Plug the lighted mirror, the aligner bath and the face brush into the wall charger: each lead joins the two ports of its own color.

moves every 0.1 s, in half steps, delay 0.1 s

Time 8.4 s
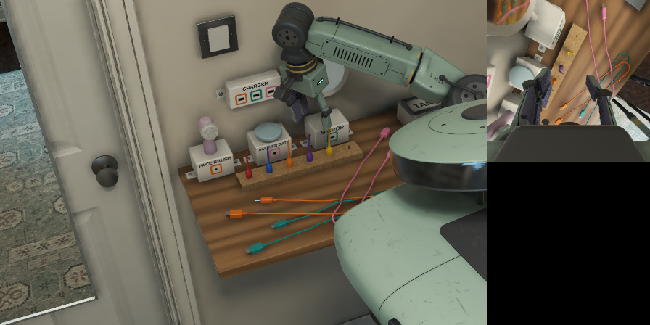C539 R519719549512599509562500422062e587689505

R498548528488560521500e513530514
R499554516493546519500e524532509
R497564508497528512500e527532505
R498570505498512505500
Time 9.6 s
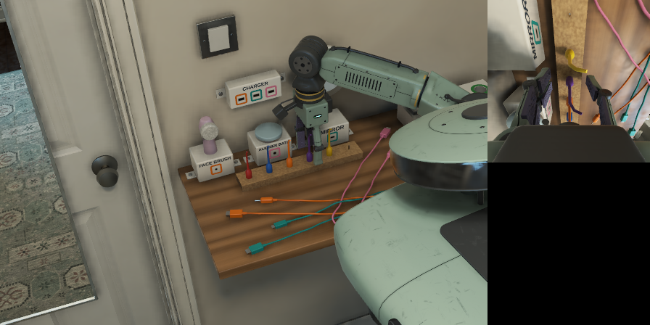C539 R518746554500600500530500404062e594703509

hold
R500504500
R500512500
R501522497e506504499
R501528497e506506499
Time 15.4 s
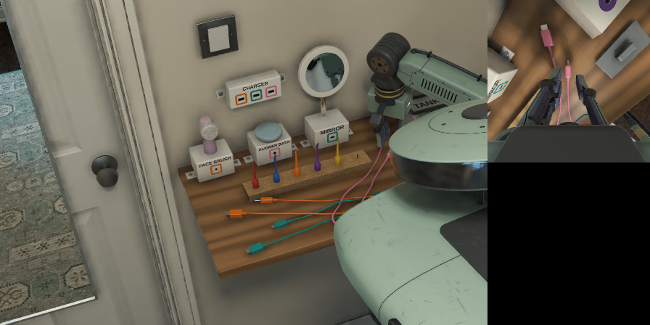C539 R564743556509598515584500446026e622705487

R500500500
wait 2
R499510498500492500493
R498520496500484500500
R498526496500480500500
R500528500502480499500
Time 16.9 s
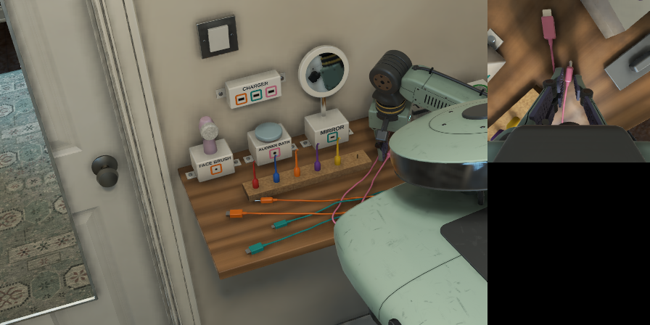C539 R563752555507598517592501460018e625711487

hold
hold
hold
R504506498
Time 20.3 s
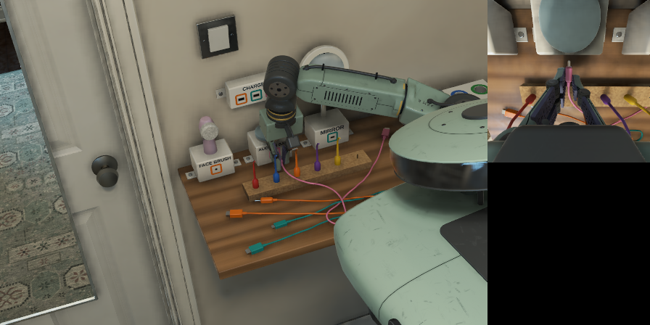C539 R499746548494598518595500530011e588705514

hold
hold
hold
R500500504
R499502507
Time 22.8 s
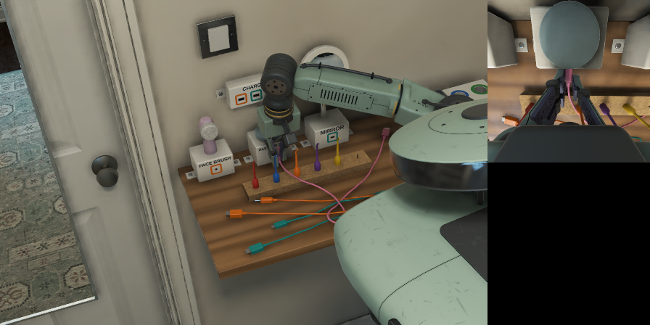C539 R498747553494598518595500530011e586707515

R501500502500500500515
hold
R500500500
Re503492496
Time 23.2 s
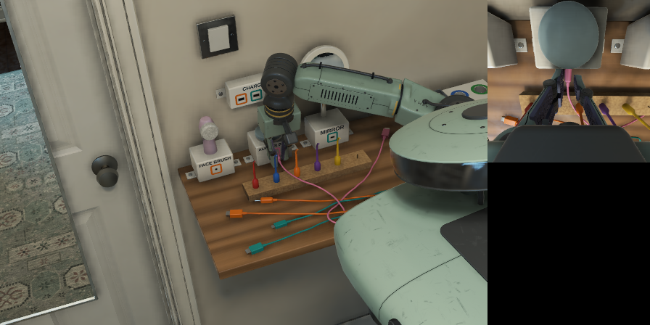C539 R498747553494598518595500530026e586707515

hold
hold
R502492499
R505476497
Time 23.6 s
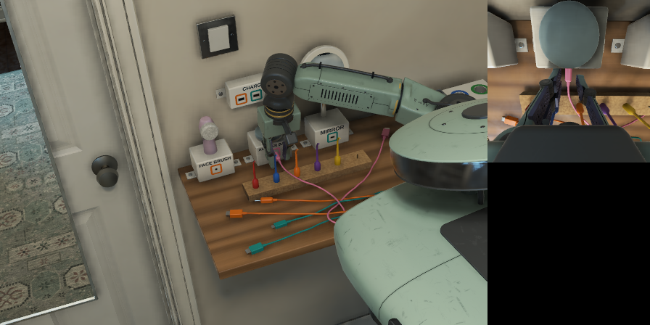C539 R498747553494598518595500530026e586706515

R517452499
R536430501
R559424508508502503500e542472467
R583430516521506508500e574478452
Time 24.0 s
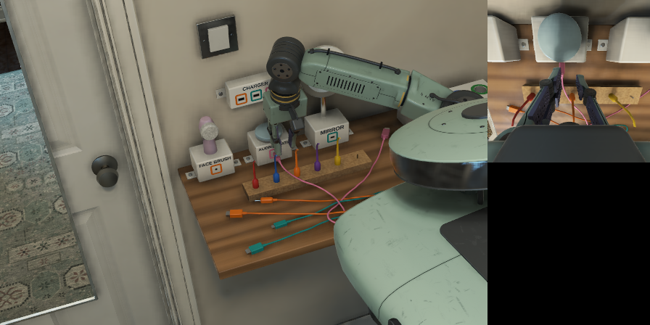C539 R506734553493598520595500530026e590701511

R600446526532514511505e599492438
R610464532540526514500e608508429
R616482536535534512500e597518430
R615498537518538509500e569518445
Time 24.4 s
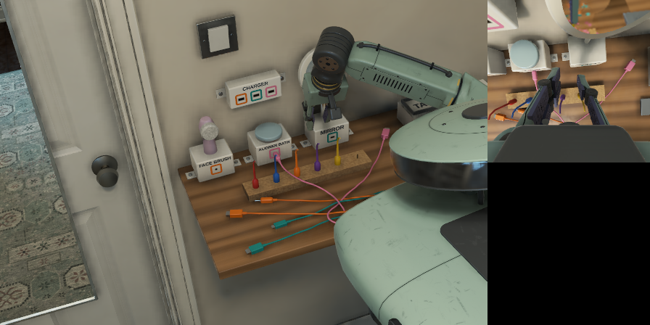C539 R525725559490590543598503517031e607701501

R611514538494540505500e539512466
R614530539470542501500e511504490
R606542538457538498500e491504513
R590550535455532499500e481506525
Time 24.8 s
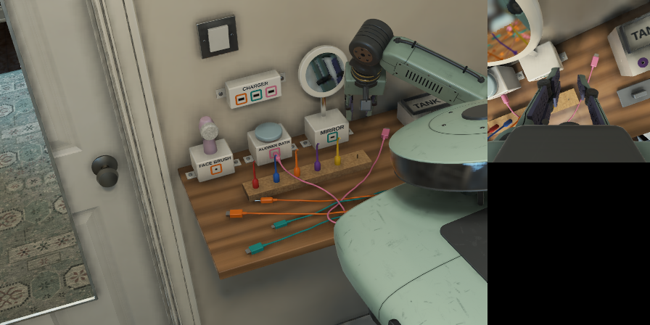C539 R552730568500595532599505484031e616704494

R570552531466524498500
R552552526479516499500
R533542518490508498500
R516528510
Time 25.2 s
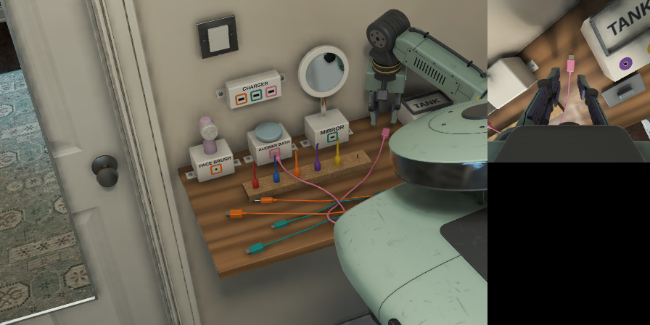C539 R564741574504599514596500471031e615708497

R504514505
R502508504
hold
hold
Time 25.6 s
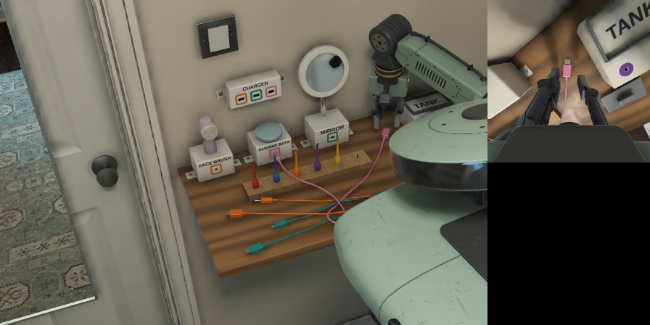C539 R565743575504599514596500471031e615709498

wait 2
R496516500500506500500
R493532499500510500500
R493542499500510500500
R497540499e506514499
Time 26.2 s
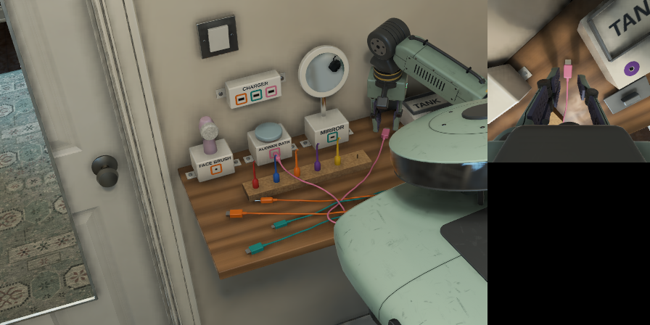C539 R564747574505599514594500467031e615712498

R500530500e505508497
R500518500
R500508500
hold
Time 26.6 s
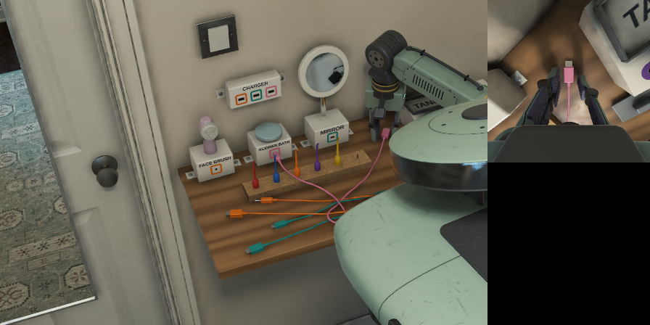C539 R564752574505599514594500465031e616713498

hold
R500506500500500500469
hold
R500506500499500498500
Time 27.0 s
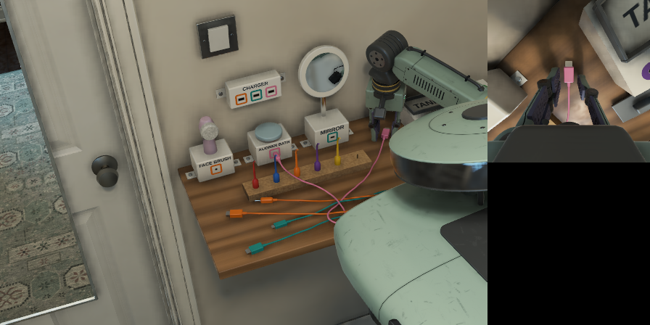C539 R563752575504599514594501465028e616713498

hold
hold
hold
hold
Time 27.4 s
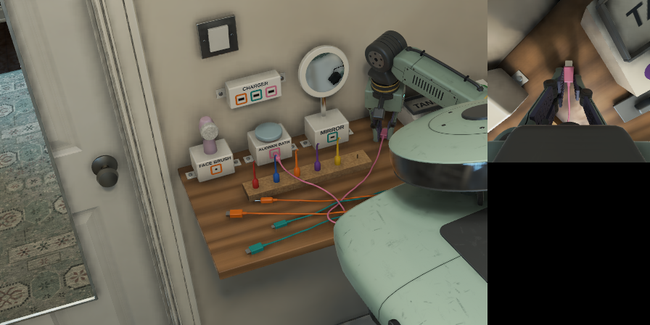C539 R563752575504599514594501465016e616713498

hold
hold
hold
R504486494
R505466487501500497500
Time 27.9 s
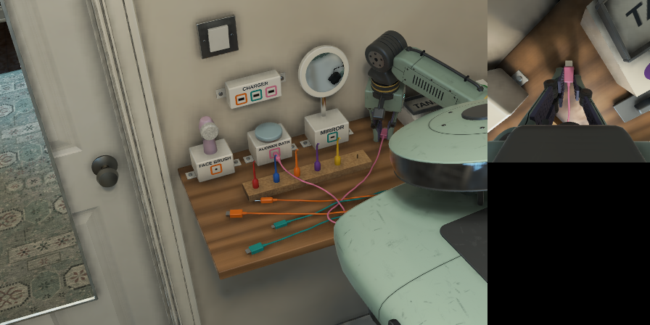C539 R563752574505599514594501465016e616713498

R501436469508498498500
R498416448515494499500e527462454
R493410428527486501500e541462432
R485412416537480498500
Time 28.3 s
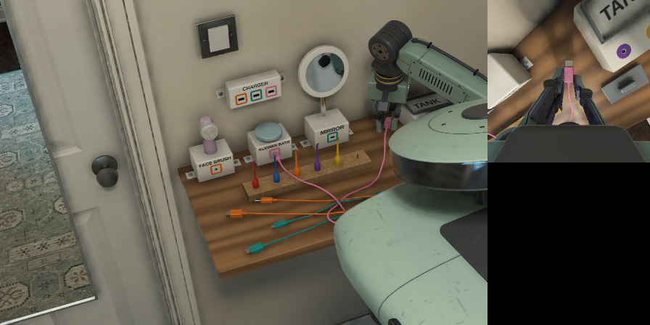C539 R563736564505596526595504470017e622706488

R467420412543478497500
R452428412541476498500
R431436415537472498500e520488458
R418444424526470499500e499480485
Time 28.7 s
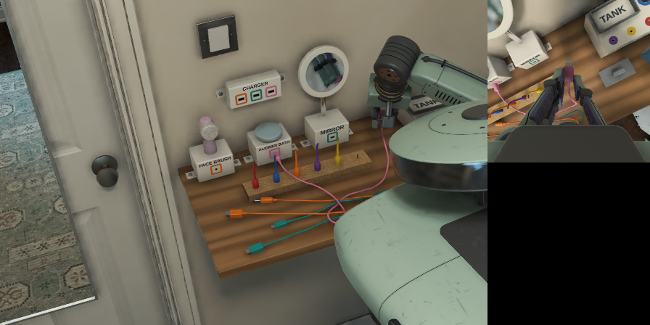C539 R556722547500585552599508486016e628704477

R400452434511470499500e477470517
R389462448496470500500e452460545
R378470467480470496500e420464588
R372478487467470491500e392468613
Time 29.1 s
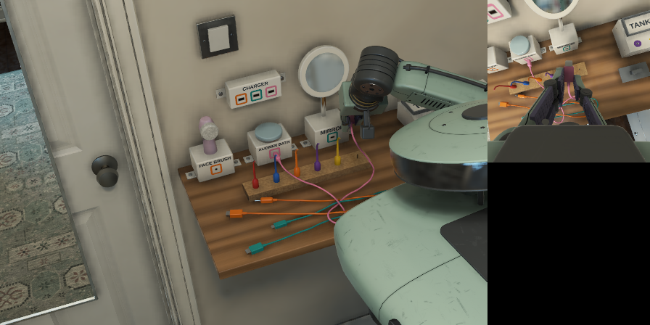C539 R532711534489584553599507510016e620696484

R377490520458472486500
R391498551457476485500
R415500578465480486500
R434504595472486487500
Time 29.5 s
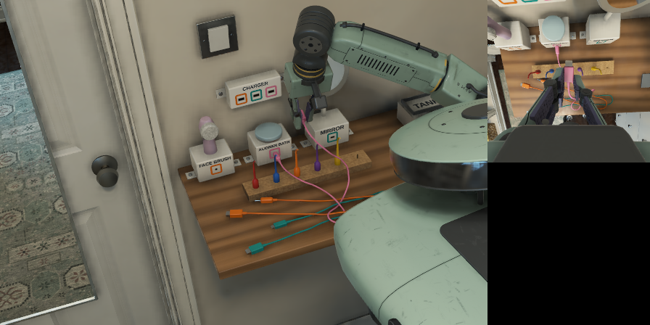C539 R508710543492597523596501527016e591690504

R456506589483492492500e406500540
R471506574494498496500e435500522
R484502552500500500500
R495500531
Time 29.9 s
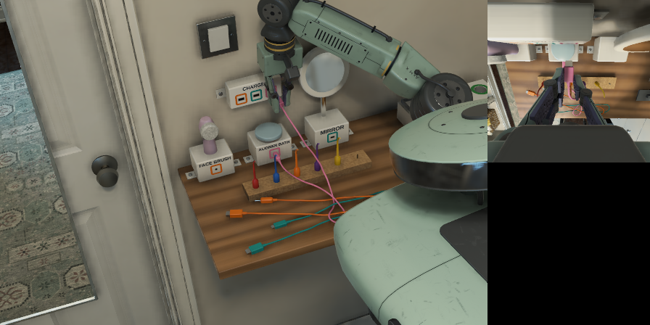C539 R501711557496599513595500530016e576690510

R499500516
R499500507
hold
hold
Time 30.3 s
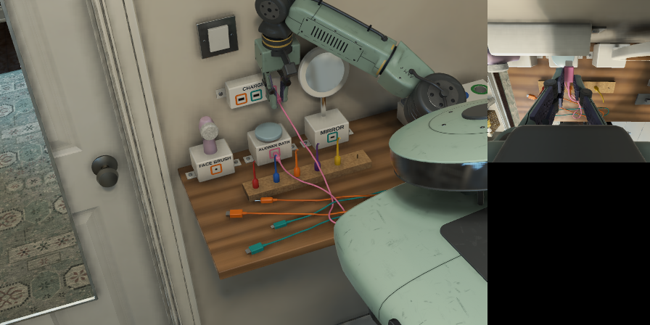C539 R500711560495599514595500530016e573690511

hold
hold
R500502504
R499504507
R496504511
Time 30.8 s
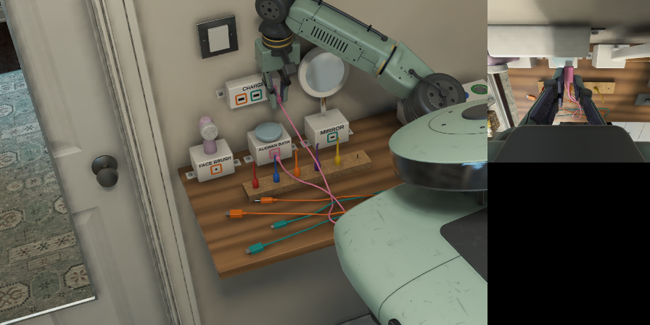C539 R500711561495599514595500530016e573690511

R496500511
R496500511
R496500511
hold
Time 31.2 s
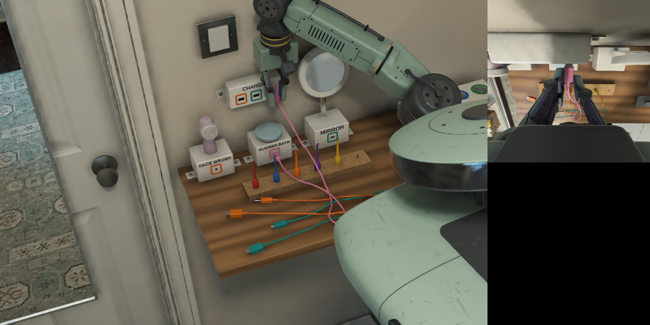C539 R499711563495599513595500531016e571691512

R499500507
hold
hold
R499500512503500501500
R497502517
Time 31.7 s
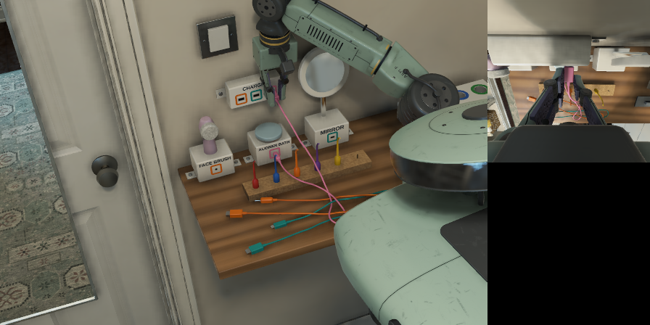C539 R499711563495599513595500531016e570691512

R497502521505500502500
R495502522507502501500
R496502520
hold
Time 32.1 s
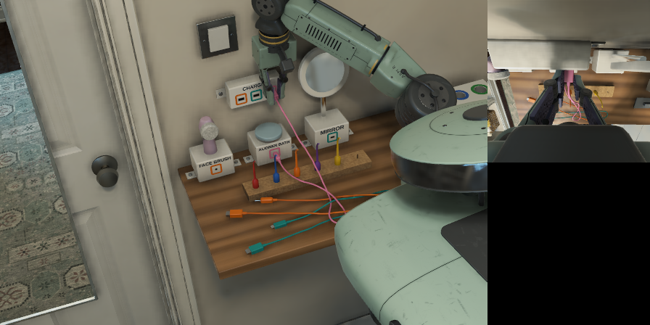C539 R499711564496599513595500531016e569691512

R499502512505502502500
R500502504504502503500
R501502502
R503502501
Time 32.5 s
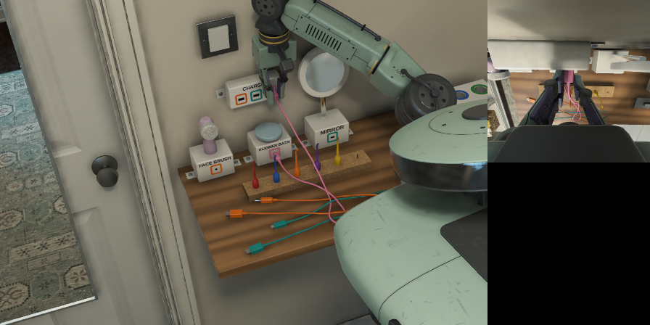C539 R499711564495599514595500531016e570691512

hold
hold
R501502502500502500510
R501502502500502500508
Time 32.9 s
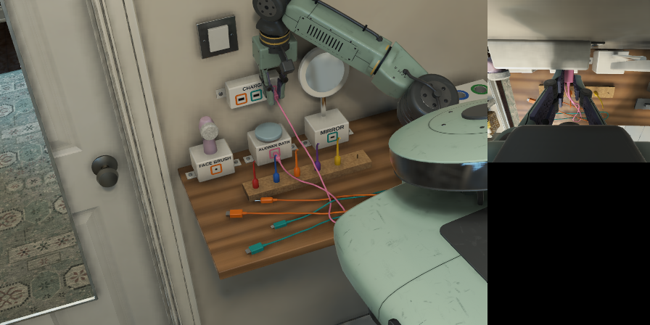C539 R499711564495599515595501531017e571691512

hold
hold
R502490495
R503478488e498482492
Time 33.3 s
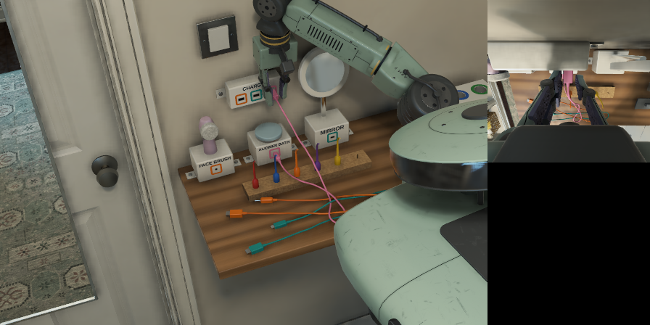C539 R499711564495599515595501530024e571691512

R504468471503498501500e510476484
R504462452507494501500e527476478
R502472433518486505496
R499490423528472509500
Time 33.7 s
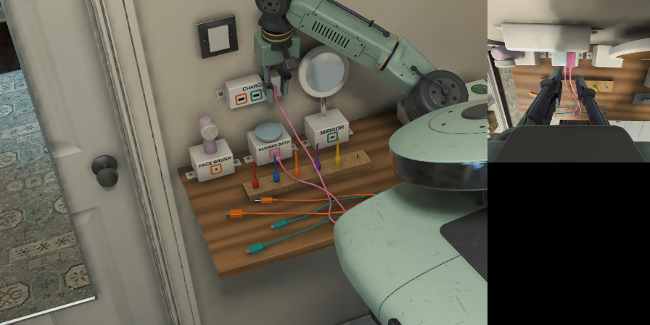C539 R500704554492597521594500535024e577687508

R497508419537460509500
R495520418544450508500
R492530418542444500500e574536483
R491542416534440488500e552532489
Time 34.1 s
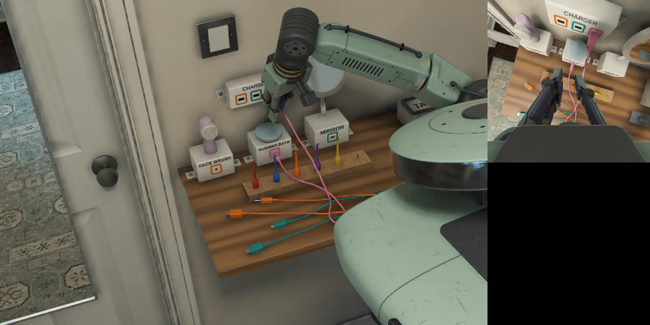C539 R499706539478588542580492559020e591691505

R490554418518440476500e521526503
R493566428500440467500e495524518
R495574447483444459500
R496582464472448456500
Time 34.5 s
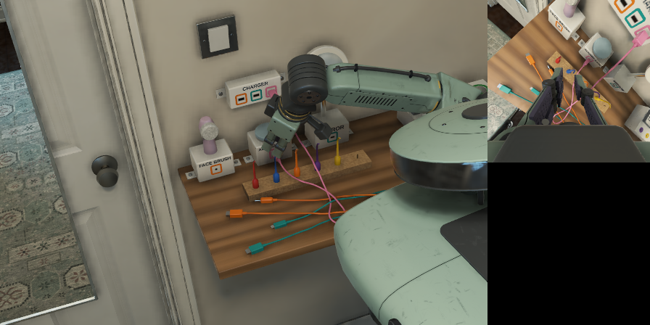C539 R498721522478590537539473588020e596697506

R499584483470454459500
R501584497470460465500e459532535
R501576506476474474500e471530527
R501566511487488486500e484530518
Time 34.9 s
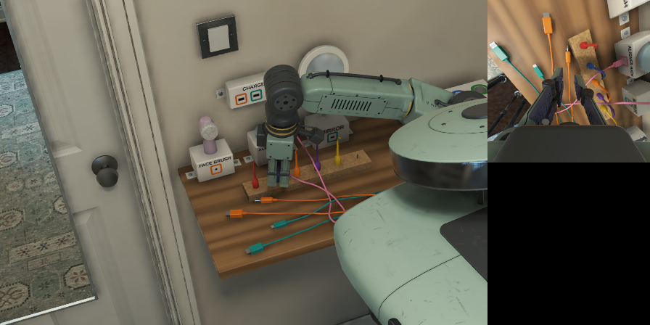C539 R498736520494599516508485599020e589702512

R501550511493496494500e496526511
R500530504
R499514503
R500508500
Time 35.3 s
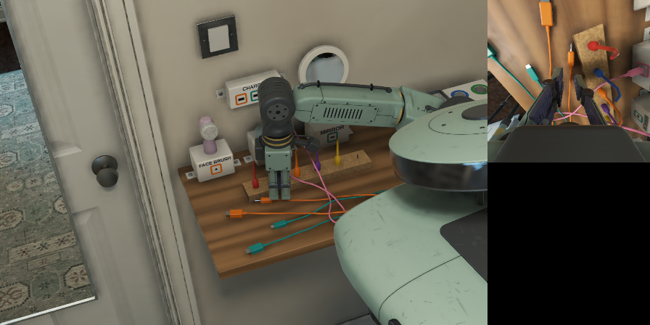C539 R498745522498599510504490599020e586707515

hold
hold
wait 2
R499504503
R499510503
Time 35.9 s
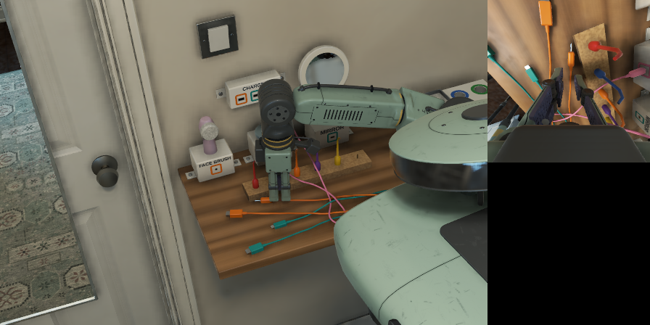C539 R498746522498599511505489599020e587708515

R499520503
R498526501
R498524496
R498516490
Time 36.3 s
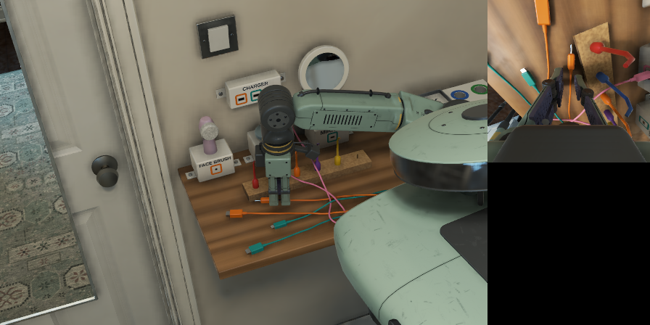C539 R497751522497599511505489599020e587711516

R497508484
R495502480
R495498480
R494492487499500503506
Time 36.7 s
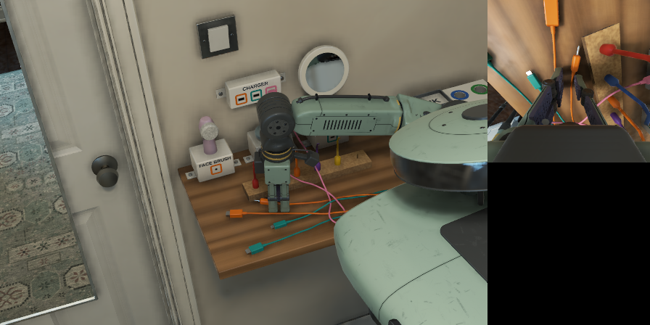C539 R497752519498599511505489599020e587711516

R492486497497502508500e505498497
R492482506493504514500e516508497
R488484512490506520500e523522498
R485490511488506526500
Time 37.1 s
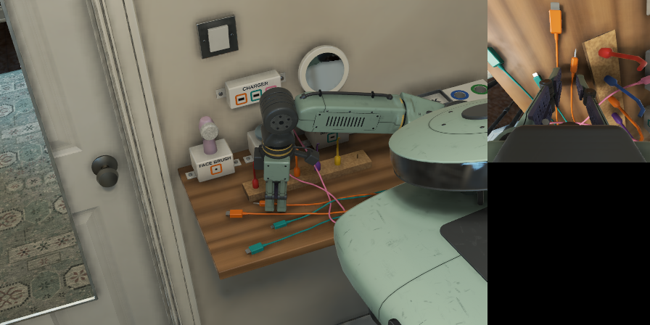C539 R495749519488599507508494600026e589712516

R488494508491504519500
R494496505494504511500
hold
hold
